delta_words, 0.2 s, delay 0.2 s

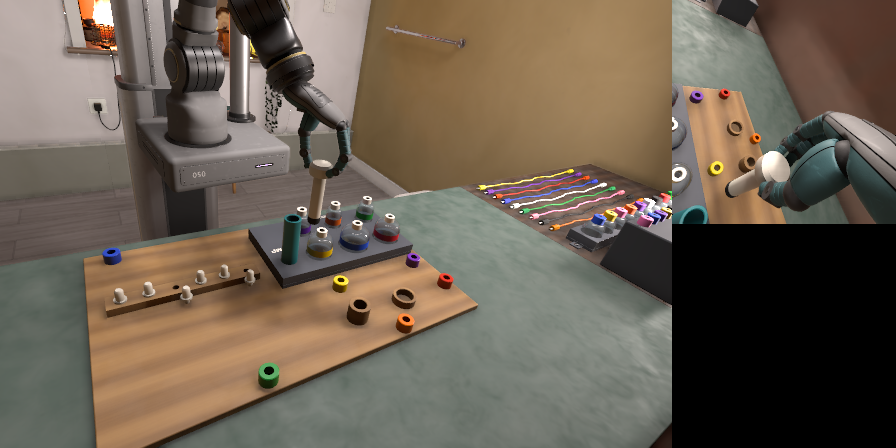R 6 207 510, 1 100 0, 90 -1 -44, 28, tips 13 20 104, 18 61 106, 3 59 105. Base. Camera 1177, 7 51 86, 99 -13 0

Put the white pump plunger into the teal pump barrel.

R left 36 down 8 away 31 tipaway 0 close 14t502518495i499486497m500496499 B500500500
